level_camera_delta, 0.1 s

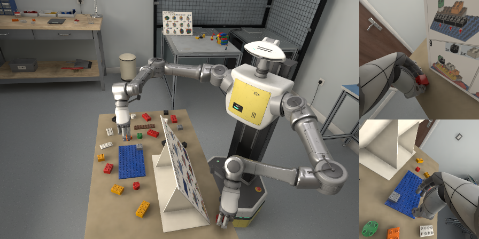R -219 782 902, 0 100 0, 17 0 -99, 43, tips 14 21 134, 25 80 135, 7 80 135, -11 43 71. L 232 866 509, 0 100 0, 17 0 99, 25, tips 15 -30 134, 26 -71 135, 8 -71 135, -11 -44 63. Base. Camera 884, 4 59 80, 100 -7 0

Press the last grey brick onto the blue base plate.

R500500500t500500500i500500500m500500500r500500500 L500501500500500500486t505459481i497522492m498521491r500499498 B500500500
